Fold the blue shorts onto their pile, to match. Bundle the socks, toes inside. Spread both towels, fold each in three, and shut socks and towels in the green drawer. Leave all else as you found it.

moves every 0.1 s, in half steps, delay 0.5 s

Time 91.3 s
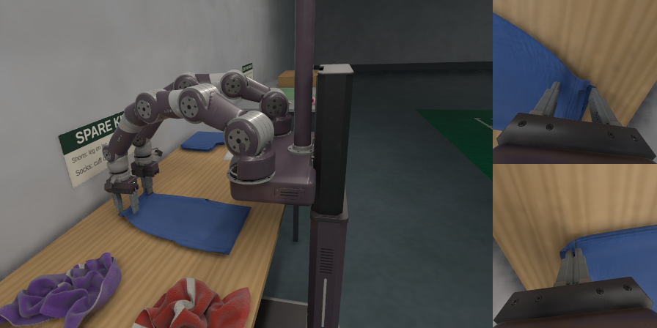C522 R394644533497600500597503476004e447539532 L384646500500600500403500524056e432544474

L500502503
L499502507
L500504510
L501506508
L499506507
L499504507
L501502506499500502500
L500500503
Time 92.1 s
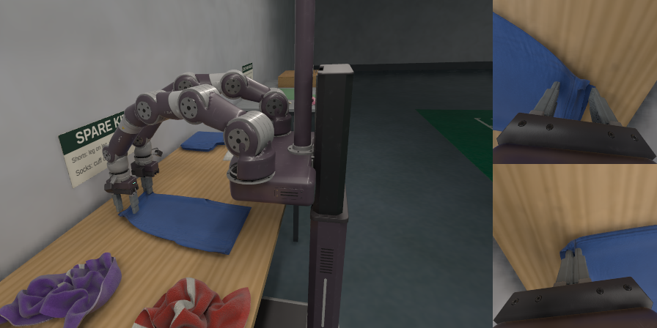C522 R394644533497600500597503476004e447539532 L384646501500600500403500524056e432546475

hold
hold
hold
L503500500
L503502500
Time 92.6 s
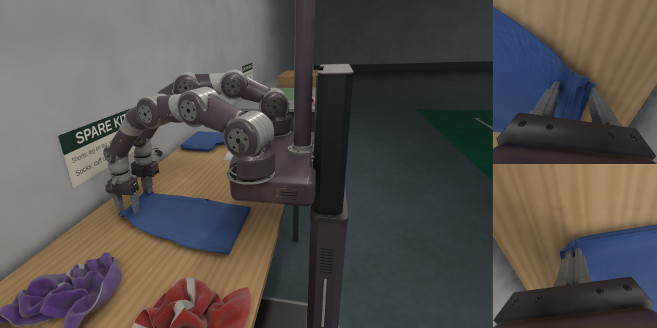C522 R394644533497600500597503476004e447539532 L383648503500600500403500524056e432548476

L503504500
L501506498
L501506498
L503506500
L503504500
L501504498
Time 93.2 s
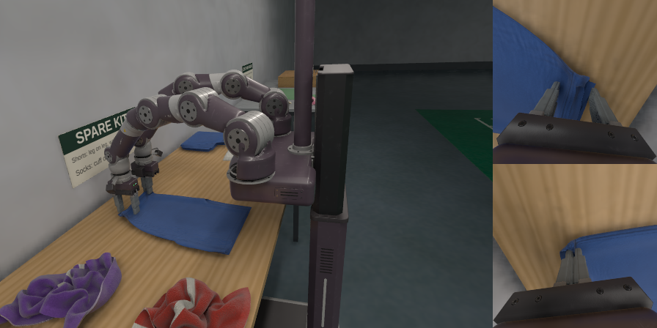C522 R394644533497600500597503476004e447539532 L383649503500600500403500524056e432549477

L501504498502500501492
hold
hold
L501506498500500500497
hold
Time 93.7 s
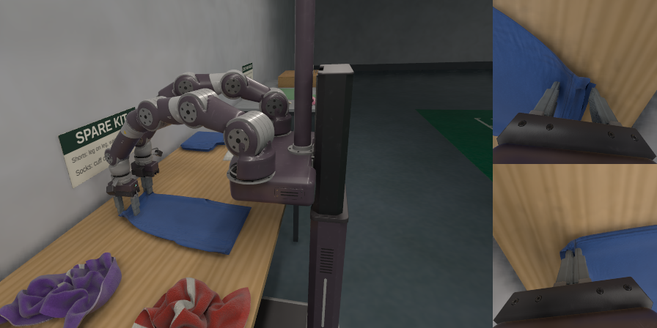C522 R394644533497600500597503476004e447539532 L383650503500600500403500524056e432550477

L501504498
L501504498499500502494
hold
L500504500500500503497
hold
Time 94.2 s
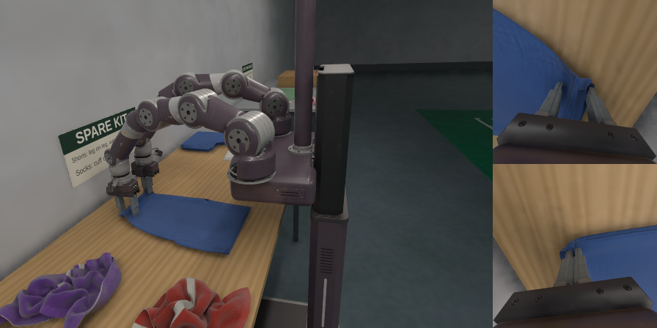C522 R394644533497600500597503476004e447539532 L383650503500600500403500524046e432551476

L500504500502500501493
hold
hold
L501502498
L501502498499500502490
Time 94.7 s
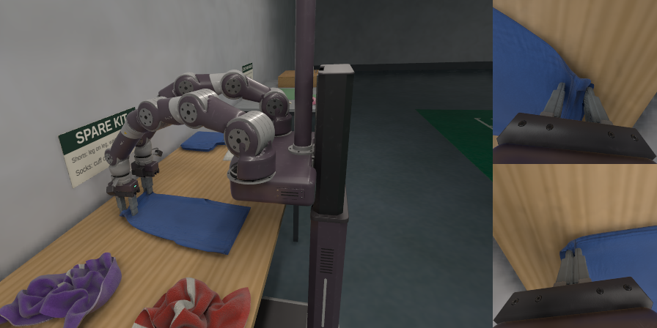C522 R394644533497600500597503476004e447539532 L383650503500600500403500524038e432551477

L500504500
hold
hold
L501504498502500501492
hold
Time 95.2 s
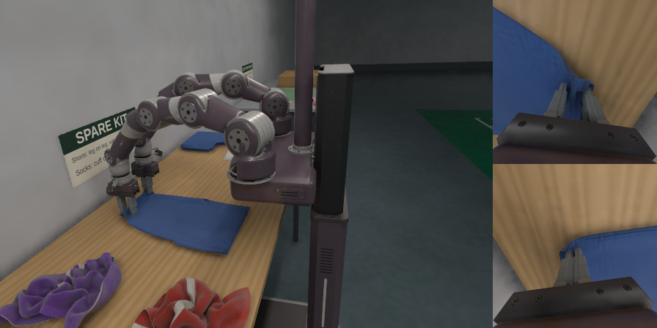C522 R394644533497600500597503476004e447539532 L384650503500600500403500525022e432550476

hold
hold
L501504498499498502492
L501504498499498502492
L501506498500500500500
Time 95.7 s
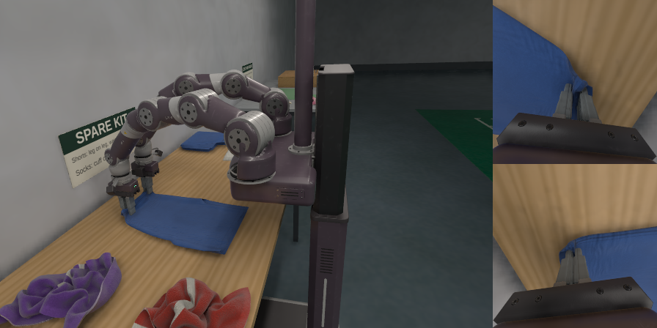C522 R394644533497600500597503476004e447539532 L384650503500600500403500525015e432550476

L501504498
hold
hold
hold
hold
hold
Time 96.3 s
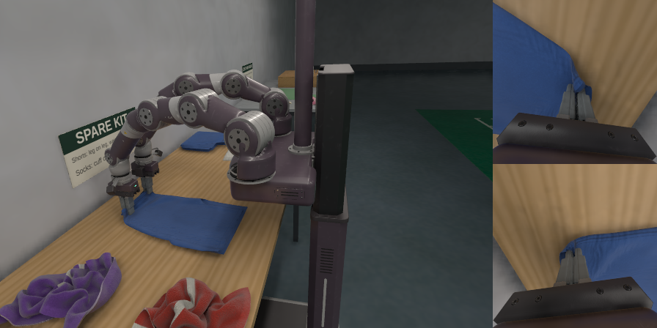C522 R394643533497600500597503476004e447539532 L383650503500600500403500524008e432550476

hold
hold
hold
hold
hold
hold
hold
hold
hold
hold
L501506498
hold
L501504498
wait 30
R503496500 L502496497
R503494500 L505490497500500503500
R503490500 L507480495
R503486500 L508470496
R506482499 L511466496502498504500
R508480499502500501500 L512466494
R510476497500500503500 L515464494502500504500
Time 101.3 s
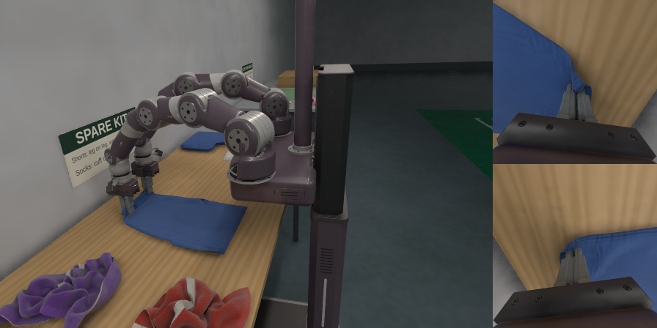C522 R394643533497600500597503476004e447539532 L384649503499600500403499524007e432549476

R511474499500500503500 L515466494
R511474499500500503500 L514468495502500504500
R510476497 L515472494
R508482499502500501500 L511476496500500503500
R507488501 L508482496
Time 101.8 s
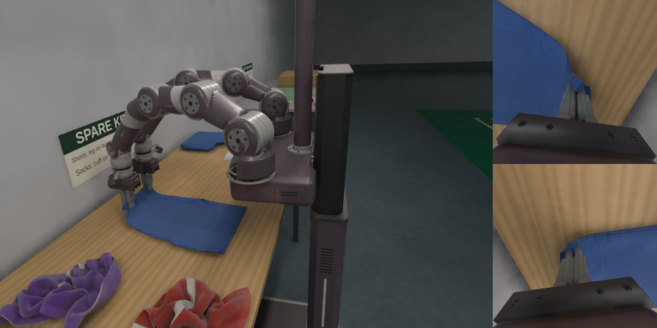C522 R395639533495600500597505476004e448534532 L386641502496600502403496524007e435538475

R503492500 L505490497502500501500
hold
L501496498
hold
R504498501 L503496500
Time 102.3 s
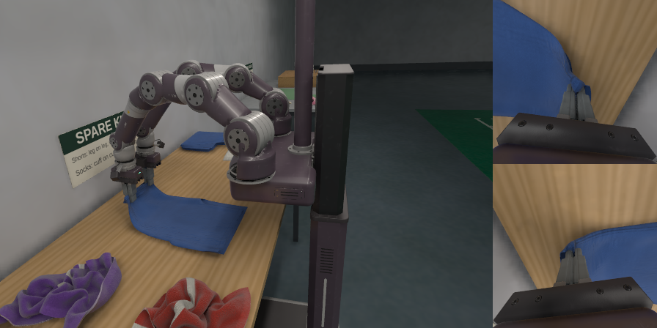C522 R397633532493600500597507476004e451528532 L389635501494600503403493524007e438531474

R508490499500502503500 L507490498
R512482497 L512482497500500503500
R518472496501500506500 L518472496502500504500
R524466496499500507500 L524464496503500505500
R528464494499500507500 L528462494503500505500
R530464491501500506500 L531464493503500505500
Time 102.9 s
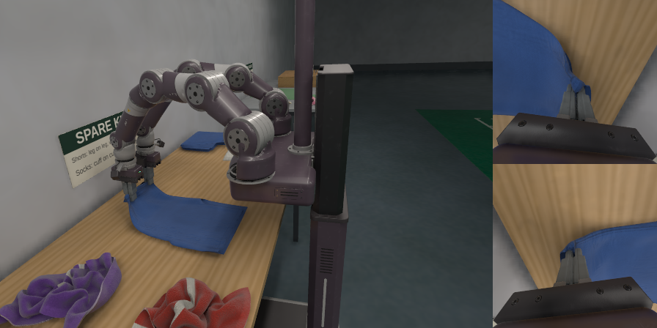C522 R397633532493600500597507476004e452527532 L389634501493600503403493524007e439529474

R533466490501500506500 L532468492503502505500
R532472492499500507500 L530474491503502505500
R526478493 L525480494503500502500
R521484496500500503500 L519484495502500501500
R511490499 L510490497502500501500
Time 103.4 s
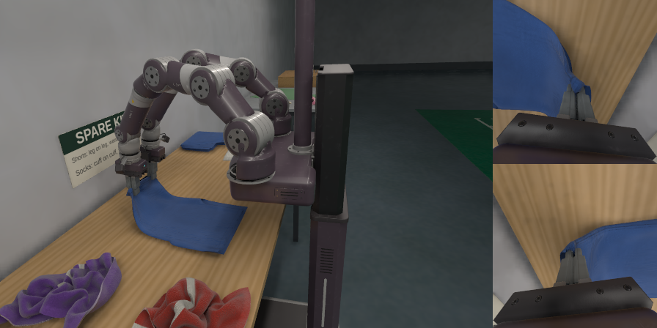C522 R402625531487599500596513475004e458517531 L395626500489599506404488523007e445519471

hold
hold
hold
L503498500 B497500500
B488500500
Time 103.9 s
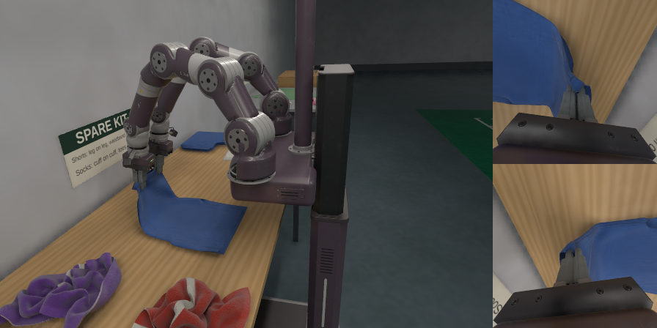C522 R409619529482598499595517475004e464510530 L401621498485599509404484524007e450513469

B475500500
B463500500
B453500500
R507496498 B444500500
B439500500
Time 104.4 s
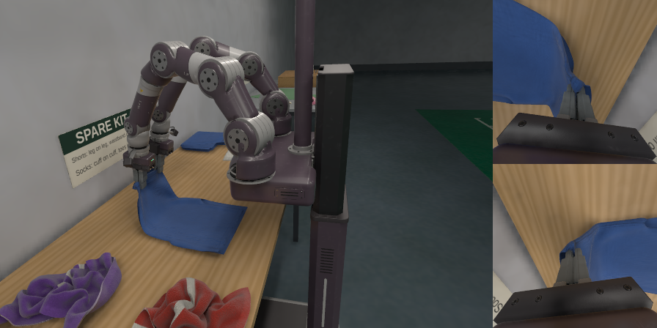C522 R409619529483598499595517475004e466510530 L401621498486599509404484524007e452512469

B436500499
B435500499
B437500500
B442500500
B449500500
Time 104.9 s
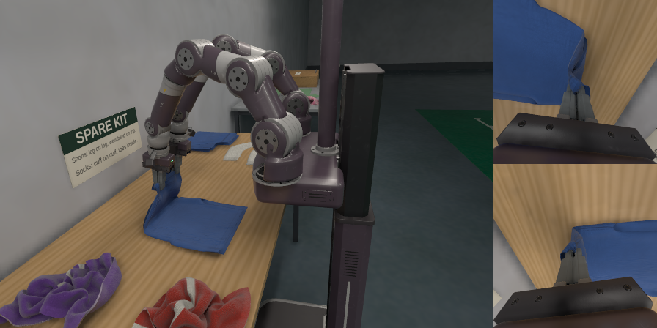C522 R433619523483598500595517475004e491509523 L425621492486599509404484524007e477512462

B458500500
B469500500
B481500500
B492500500
hold
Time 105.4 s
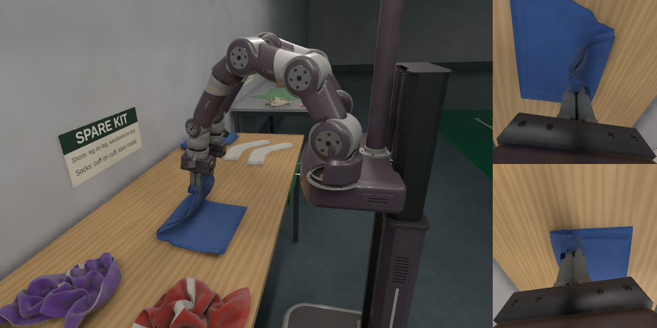C522 R466619515482598500595517475004e523510516 L458621485485599509404484524007e508513455

hold
hold
hold
hold
hold
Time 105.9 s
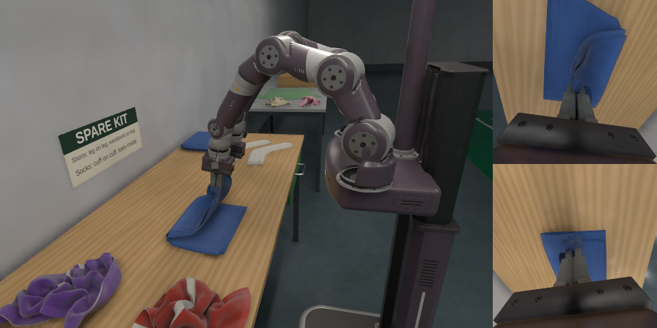C522 R478619512482598500595517475004e532510513 L469621482485599509404484524007e517513452

hold
hold
hold
hold
hold
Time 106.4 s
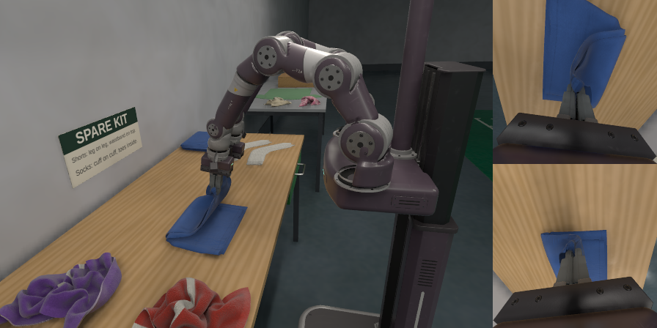C522 R477619512482598500595517475004e532510513 L469621482485599509404484524007e518513452

Re497504500 Le491494505
hold
R500498500
hold
hold
